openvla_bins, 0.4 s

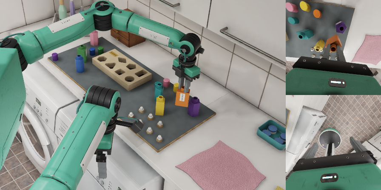R -107 177 1040, -3 78 63, -3 63 -78, 110. L 169 -30 1523, -3 78 63, 62 51 -60, 21. Base. Camera 1101, 3 -78 -63

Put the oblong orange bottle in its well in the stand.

128 128 128 128 128 128 255 98 83 153 130 94 100 0 128 128 128
